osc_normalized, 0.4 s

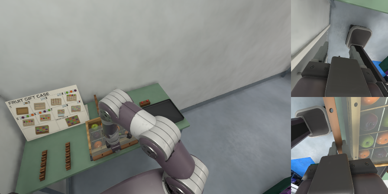R 381 -3 84, -1 0 -100, 100 -1 -1, 19. L 244 408 169, 0 0 -100, 0 -100 0, 70. Base. Camera 16 -30 881, 63 -28 -72, -40 -92 0

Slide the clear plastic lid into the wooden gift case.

[0.242, -0.003, 0.000, 0.000, 0.000, 0.000, 1.00, 0.000, 0.000, 0.000, 0.000, 0.000, 0.000, -0.48, 0.000, 0.000, 0.000]
